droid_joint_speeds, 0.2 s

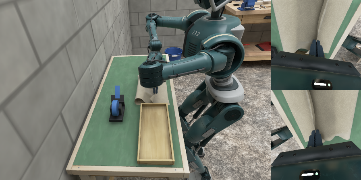R joints 92 31 -104 127 83 -78 8, 309 -75 853, -1 1 -100, 100 -1 -1, 2. L joints 92 29 -106 126 83 -78 6, 313 75 849, 1 2 -100, -100 2 -1, 2. Torso joints 346. Base. Camera 319 936 1467, 10 -81 -57, -99 -8 -7

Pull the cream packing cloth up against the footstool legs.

[-0.21, -0.04, -0.17, -0.23, -0.28, 0.14, -0.12, 1.00, -0.23, -0.03, -0.14, -0.25, -0.26, 0.13, -0.15, 1.00, 0.015, 0.000, 0.000, 0.00]
